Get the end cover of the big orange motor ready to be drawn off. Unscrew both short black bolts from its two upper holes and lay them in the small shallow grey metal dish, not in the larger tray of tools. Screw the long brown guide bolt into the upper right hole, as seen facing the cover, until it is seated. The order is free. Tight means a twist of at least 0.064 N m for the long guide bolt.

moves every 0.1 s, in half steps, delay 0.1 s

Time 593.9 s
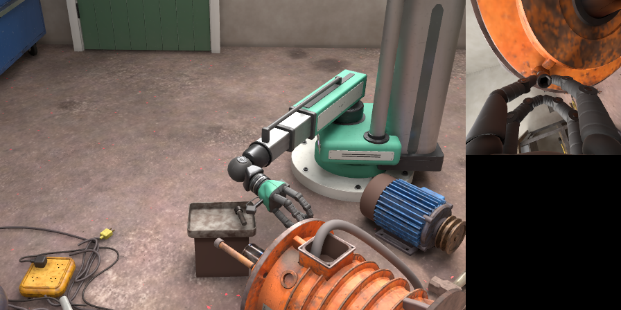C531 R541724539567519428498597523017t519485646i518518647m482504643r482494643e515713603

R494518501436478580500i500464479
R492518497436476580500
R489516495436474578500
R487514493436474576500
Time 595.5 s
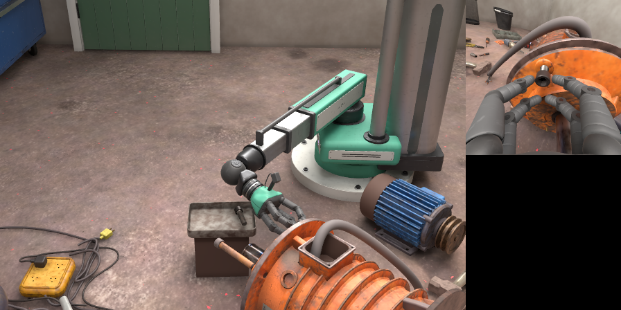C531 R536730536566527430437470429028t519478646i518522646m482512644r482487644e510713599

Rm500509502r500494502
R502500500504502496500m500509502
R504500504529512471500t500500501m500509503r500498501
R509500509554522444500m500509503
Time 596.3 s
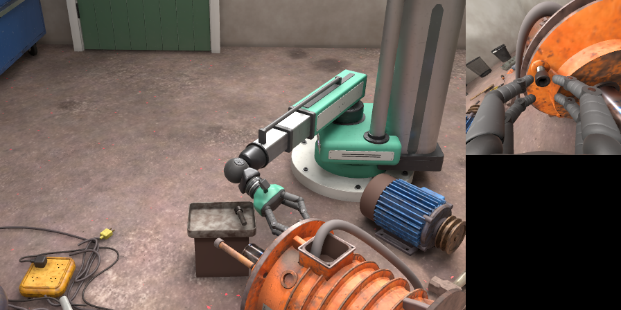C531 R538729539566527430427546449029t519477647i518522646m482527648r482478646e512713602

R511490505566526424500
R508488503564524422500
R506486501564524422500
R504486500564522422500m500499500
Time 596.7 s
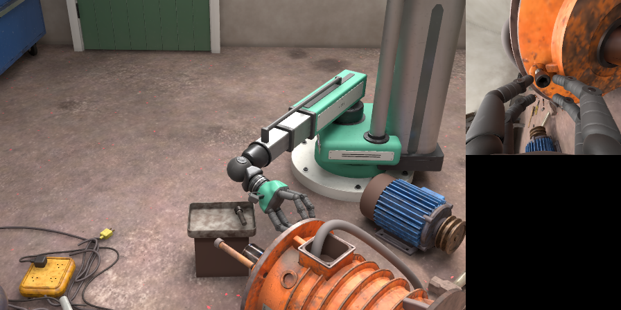C531 R541727540567522429465593496029t519477647i518522646m482523647r482478646e514713603

R502486498564520422500
R498486496564520422500
R495486494566518422500
R495488492566516422500
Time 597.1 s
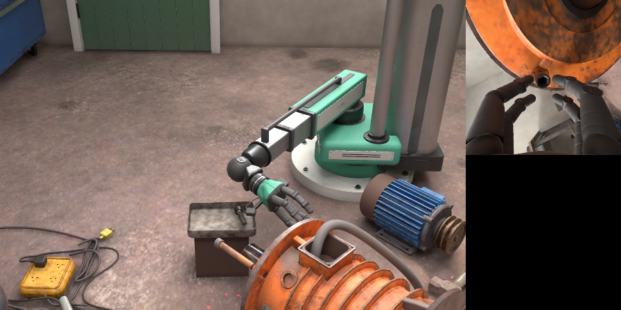C531 R541723539567517428525587543029t519477647i518522646m482523647r482478646e514713603

R493490489566516422500
R493492489562514429500t500505499i500497500m500496500r500504500
R495496492539508455500t500506500i500496500m500495500r500505500
Ri500496500m500495500
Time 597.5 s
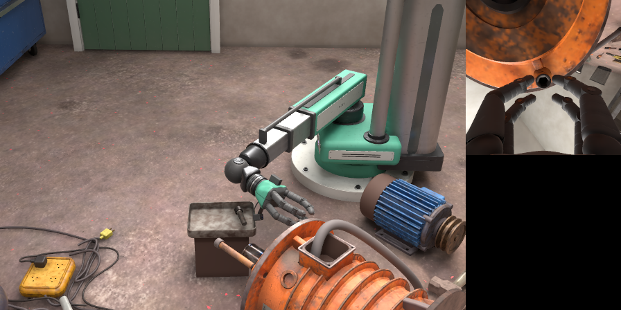C531 R539721537568514428565535568026t519480647i518521646m482521647r482480647e513713602

Rt500505500i500496500m500495500r500505500
R500500500500500500500t500500499i500501500m500495500r500505500
Rt500499499i500501500m500495500r500505500
Rm500495500r500505500
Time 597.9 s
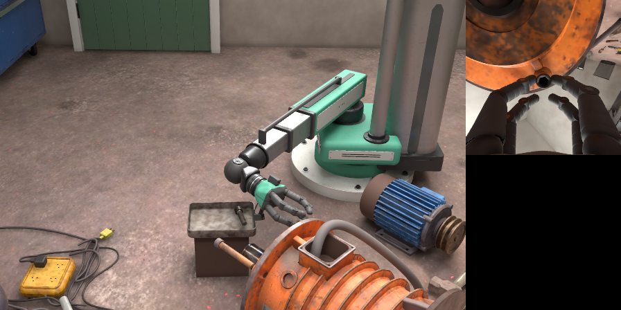C531 R539721537568513428566531568022t519482647i518520647m482515647r482485647e512713601

Rt500505499i500493498m500494498r500505498
Rt500515495i500480493m500483492r500517492
Rt500523490i500468485m500472484r500527484
R502502502494500505500t500524488i500466482m500473483r500527483
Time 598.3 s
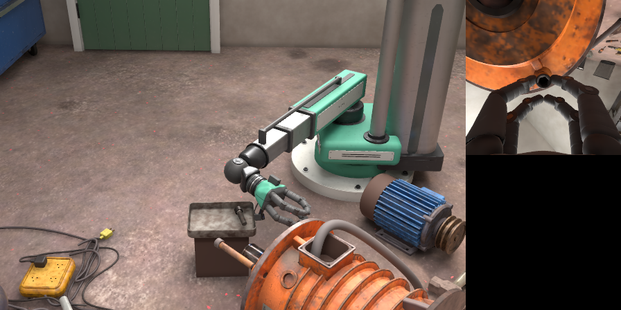C531 R539721537568513428566531568018t519484646i518518646m482506644r482494644e512713601

R505504506471494531500t500525488i500466482m500475484r500525484
R507506509447488562500
R509510509436486576500t499525488r500525485
R507514509432484580500
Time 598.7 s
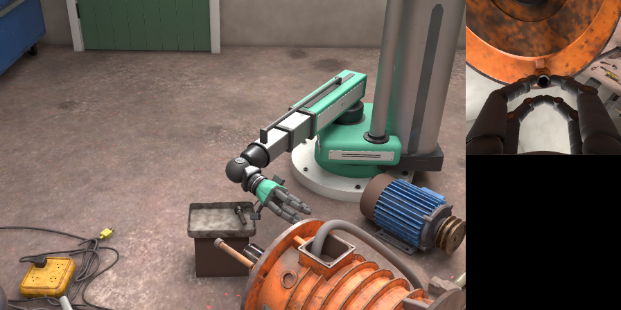C531 R540722538567515428548566558017t519485646i518517646m482505643r482495643e513713602

R505516508434482580500
R503518506436480578500
R500518504436478580500i500465481
R496520502436478580500
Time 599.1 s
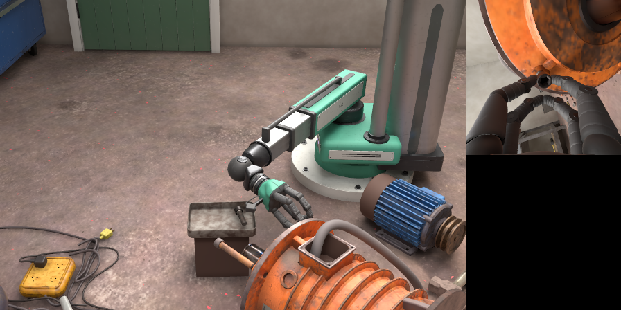C531 R541725539567519428491598518017t519485646i518518647m482505643r482495643e515713604

R494520501436476580500t499523489i500464480
R492518497436476580500
R489516495436474578500
R487514493436474576500
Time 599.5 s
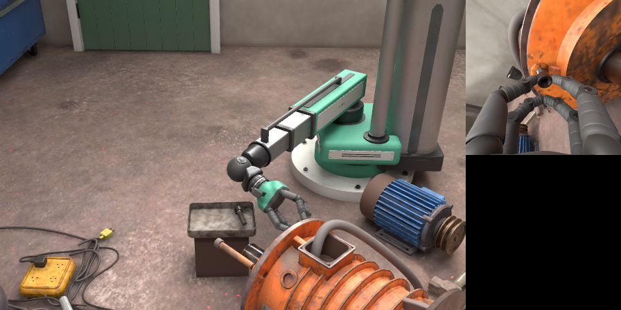C531 R540728539566524429439572467017t519486645i518518647m482505643r482495643e514713603

R485512490434474576500
R485510488434472574500
R487506487432472574500
R489502487435474568500t500519491i500474487m500481489r500519489
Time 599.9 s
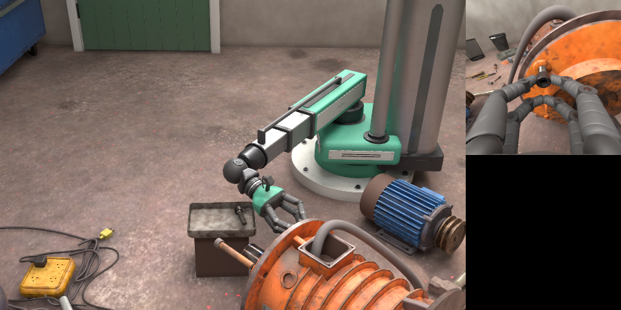C531 R537729537566527430427505432016t519484646i518516646m482505643r482495643e511713601

R493502493460484541500t500507497i500491497m500493497r500507497
R498502496485494514500t500500499i500502501m500501500r500499500
Rt499499499i500503501m500502500r500498500
R500502500t499498500i500504501m500503500r500497500
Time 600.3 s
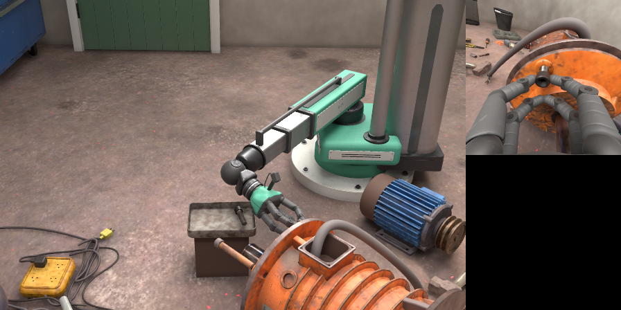C531 R536730536566527430437470429020t519482647i518518646m482507644r482494644e510713599

Rt499497500i500504500m500503500r500496500
Rt500495500i500505500m500510502r500489502
Ri500503500m500511502r500488502
Rt500499500i500501500m500511502r500490502
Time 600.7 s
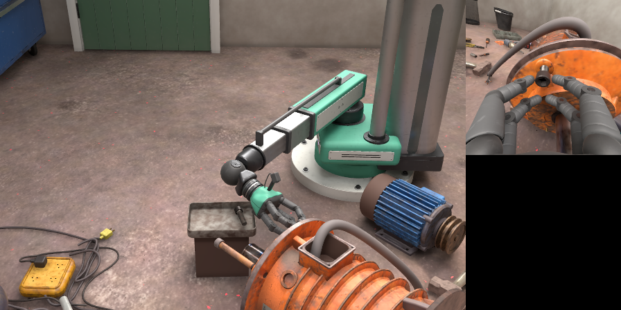C531 R536730536566527430437470429029t518478646i518522646m482512644r482487644e510713599

Rm500509502r500494501
Rm500508502r500496501
Rm500508502
Rm500508502
Rm500508502
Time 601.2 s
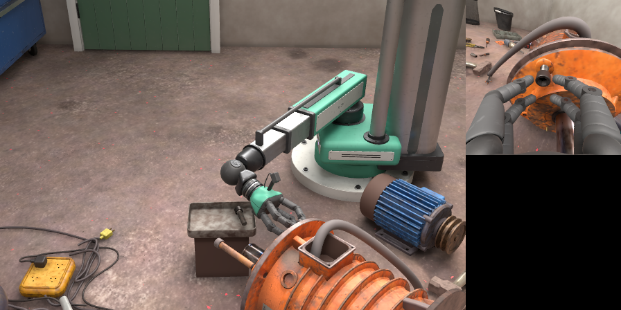C531 R536730536566527430437470429029t518478646i518523646m482520645r482478646e510713599

Rm500508502
R502500498500500500500m500508503
Rm500508503
Rm500508503
Rm500508503
R502498496
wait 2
R506500501529512471500m500509503
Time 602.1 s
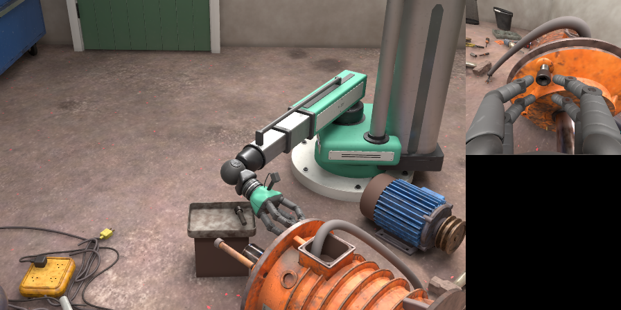C531 R535730537566527430437470429029t518478646i518523646m482521646r482478646e510713600

R511500507558524439500
R515498508568526428500
R515496508568526426500m500501500
R515492508566526426500m500498499
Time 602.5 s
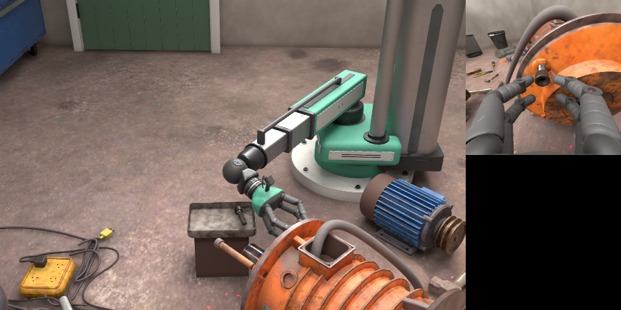C531 R537730538566527430425519437029t518478646i518523646m482530649r482478646e512713601

R513490507566526426500m500495498
R511490505566526424500m500494498
R508486503566526424500
R506486501564524424500m500496499
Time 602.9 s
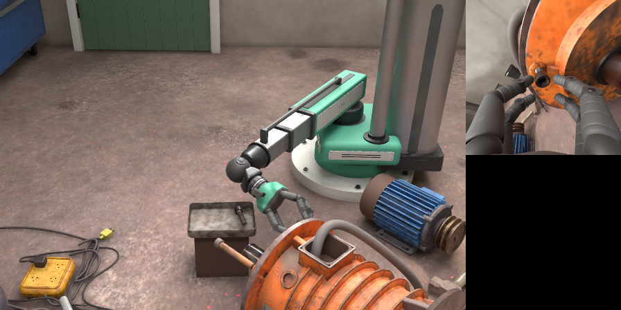C531 R540728539567524429446581477029t518478646i518523646m482526647r482478646e514713603

R504486500564522422500
R502486498564520420500
R498486496564520420500
R495486494566518422500
